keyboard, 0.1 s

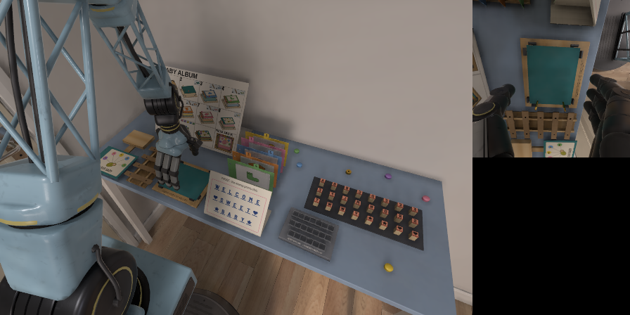R -222 650 577, 0 100 -1, -43 -1 -90, 141, tips 0 -83 176, 30 81 178, 0 81 178, -30 81 178. Base. Camera 1540, -3 73 68, 100 4 0

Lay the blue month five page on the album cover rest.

> d8 r12 w1 x3 thumb 0 3 0 index 0 -2 0 middle 0 -1 0 ring 0 -1 0
